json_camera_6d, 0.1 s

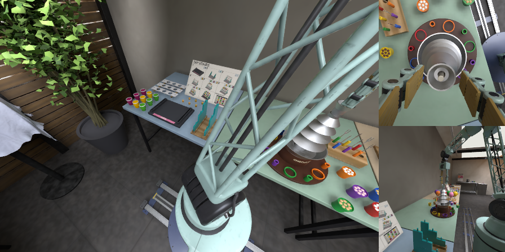R 612 -104 471, 0 68 73, -86 38 -35, 70. Base. Camera 1443, 0 -68 -73
{"arm": {"position": [0.612, -0.104, 0.471], "rotation": [0.513, 0.624, -0.589, -0.858, 0.376, -0.348], "gripper": 0.070}, "base": [0.000, 0.000, 0.000]}

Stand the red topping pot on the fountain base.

{"arm": {"position": [0.630, -0.076, 0.460], "rotation": [0.535, 0.614, -0.580, -0.845, 0.393, -0.364], "gripper": 0.070}, "base": [0.000, 0.000, 0.000]}
